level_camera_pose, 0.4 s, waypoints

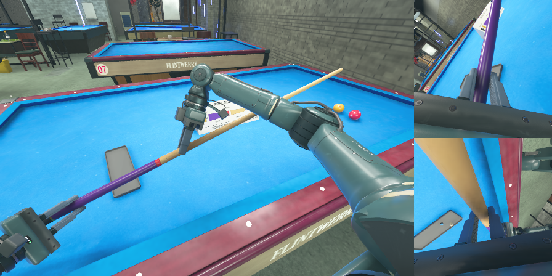R -73 324 393, -31 84 -44, 29 -36 -89, 19. L -345 412 268, 39 19 90, 42 83 -36, 23. Base. Head -24 36. Camera 556, 0 59 81, 100 0 0
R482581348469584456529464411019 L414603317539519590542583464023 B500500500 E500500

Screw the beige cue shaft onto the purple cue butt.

R482581348471582451526458413000 L414603317538515591540586469000
